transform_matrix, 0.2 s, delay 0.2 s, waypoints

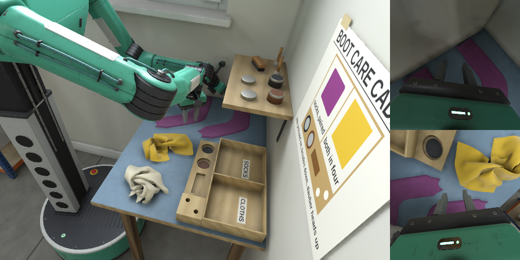R 528 69 106, 0 -1 -100, -90 -44 1, 38. L 691 337 84, 56 41 -72, 59 -81 0, 38. Base. Camera 547 -704 731, 1 75 -66, 100 5 7
right matrix: 0.442 -0.897 -0.004 0.528 -0.897 -0.442 -0.008 0.069 0.006 0.007 -1.000 0.106; gripper: 0.038
left matrix: 0.586 0.590 0.555 0.691 0.424 -0.807 0.410 0.337 0.690 -0.005 -0.723 0.084; gripper: 0.038
base: 0.000 0.000 0.000

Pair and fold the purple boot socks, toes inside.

right matrix: 0.467 -0.884 0.009 0.575 -0.884 -0.467 -0.017 0.093 0.020 0.000 -1.000 0.063
left matrix: 0.623 0.578 0.527 0.755 0.437 -0.816 0.378 0.342 0.649 -0.005 -0.761 0.059
